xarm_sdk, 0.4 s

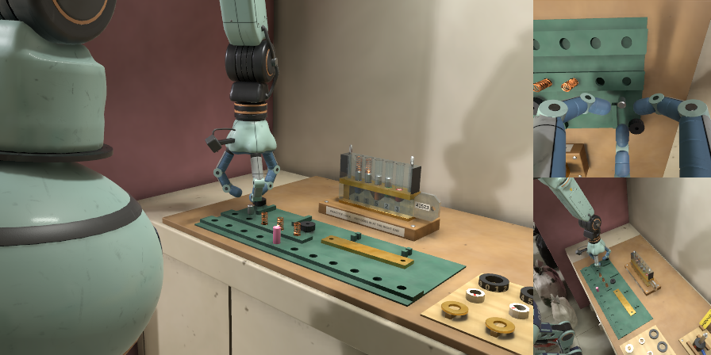R 411 159 36, -1 -1 -100, 50 87 -1, 33, tips 0 -25 133, 21 12 133, -21 12 133. Base. Camera -265 -565 341, 68 68 -26, 71 -70 1
arm.set_servo_cartesian([411.2, 158.7, 35.7, -179.5, -0.3, 150.2])
arm.set_gripper_position(196)
arm.move_thumb(0.0, -24.5, 132.9)
arm.move_index(21.3, 11.9, 132.9)
arm.move_middle(-20.7, 12.3, 132.7)
base.move(0.0, 0.0, 0.0)

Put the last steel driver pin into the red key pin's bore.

arm.set_servo_cartesian([410.1, 158.9, 31.9, -179.4, -0.4, 151.2])
arm.set_gripper_position(182)
arm.move_thumb(0.0, -21.5, 133.0)
arm.move_index(18.8, 11.0, 132.9)
arm.move_middle(-18.7, 10.9, 132.8)
base.move(-0.1, 0.0, 0.0)
